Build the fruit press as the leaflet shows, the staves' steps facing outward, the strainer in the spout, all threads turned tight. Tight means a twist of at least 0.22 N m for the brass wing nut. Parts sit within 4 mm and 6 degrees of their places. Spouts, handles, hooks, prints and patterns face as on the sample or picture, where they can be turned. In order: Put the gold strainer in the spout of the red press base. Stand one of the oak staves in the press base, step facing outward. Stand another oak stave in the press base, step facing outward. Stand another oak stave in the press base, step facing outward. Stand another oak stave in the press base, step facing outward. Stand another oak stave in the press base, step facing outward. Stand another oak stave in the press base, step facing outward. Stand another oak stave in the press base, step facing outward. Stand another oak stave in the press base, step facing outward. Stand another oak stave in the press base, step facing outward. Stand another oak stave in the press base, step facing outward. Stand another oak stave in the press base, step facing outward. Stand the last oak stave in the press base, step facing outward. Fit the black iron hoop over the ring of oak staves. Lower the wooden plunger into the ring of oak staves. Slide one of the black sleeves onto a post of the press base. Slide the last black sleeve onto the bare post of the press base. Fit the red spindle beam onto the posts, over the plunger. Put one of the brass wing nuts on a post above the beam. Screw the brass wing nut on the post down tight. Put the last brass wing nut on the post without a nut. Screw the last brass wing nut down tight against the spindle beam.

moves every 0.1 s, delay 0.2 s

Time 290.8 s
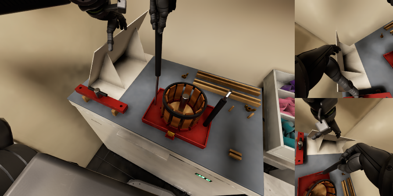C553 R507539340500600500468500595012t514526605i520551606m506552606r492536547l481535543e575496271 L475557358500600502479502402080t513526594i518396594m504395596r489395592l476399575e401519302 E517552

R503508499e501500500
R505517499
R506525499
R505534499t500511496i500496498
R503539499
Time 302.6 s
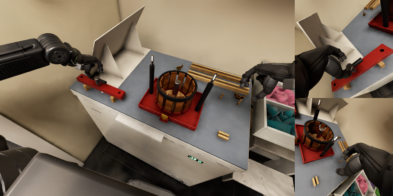C553 R574572314500600500486500599036t513515605i520564605m505564605r492534556l482533550e624525231 L442601363500600500455500411037t513485604i520435605m505436605r492466555l483467550e382548286 E517552

L500504499
L499510499500501500500
L499516499
L499519499
L500516498
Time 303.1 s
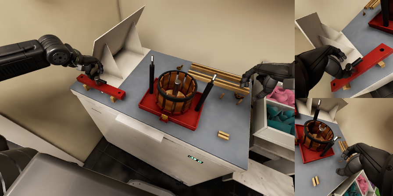C553 R574572315500600500486500599036t513515605i520564605m505564605r492534556l482533550e624525231 L442602363500600500455500411037t513485604i520435605m505436605r492466555l483467550e382548286 E517552

L500512498
hold
hold
hold
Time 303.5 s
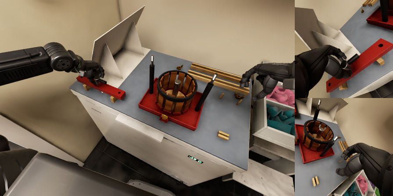C553 R574572314500600500486500599036t513515605i520564605m505564605r492534556l482533550e624525231 L442608363500600500454500411037t513485604i520435605m505436605r492466555l483467550e382548287 E517552

hold
Lt500495500i500505500m500504500
hold
Li500505500m500505500
Lt500497500i500505500m500504500
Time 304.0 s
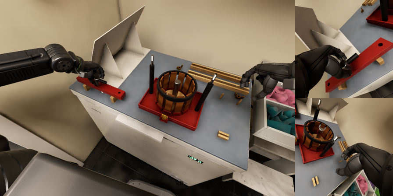C553 R574572315500600500486500599036t513515605i520564605m505564605r492534556l482533550e624525231 L442609363500600500454500411033t513483604i520438605m505438605r492466555l483467550e382548287 E517552

Lt500497500i500504500m500504500
Lt500497500i500505500m500504500
Lt500497500i500505500m500504500
Lt500501500i500505500m500505500
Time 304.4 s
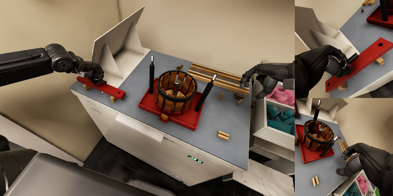C553 R574572315500600500486500599036t513515605i520564605m505564605r492534556l482533550e624525231 L442609363500600500454500411023t513479604i520444605m505443605r492466555l483467550e382548287 E517552

Lt500494499i499503499m500502499
Lt501482495i499507497m500507497r500500498l500500498
Lt503471489i498512495m499511494
Lt503470488i498513495m499513494r500500497l500500498
Lt503471488i498515495m499514494l500500498
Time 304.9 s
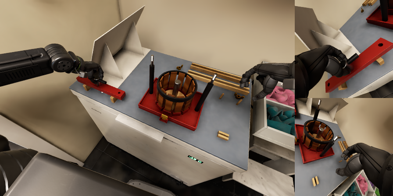C553 R574572314500600500486500599036t513515605i520564605m505564605r492534556l482533550e624525231 L442609363500600500454500411019t513477604i520446605m505445605r492466554l482467549e382548287 E517552

Lm500514494r500500498
Lr500500498l501500498
Lr500500498
hold
Lr500500498l500500498
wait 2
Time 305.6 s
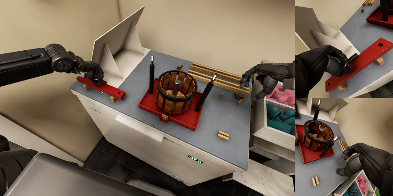C553 R574572315500600500486500599036t513515605i520564605m505564605r492534556l482533550e624525232 L442609363500600500454500411018t513477604i521447605m505446605r492466549l482467544e382548287 E517552

hold
Lr500499499l500499499
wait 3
L500498499r499499499l500499500
L500494499
L500488499
L501479499500500500500
L503469497
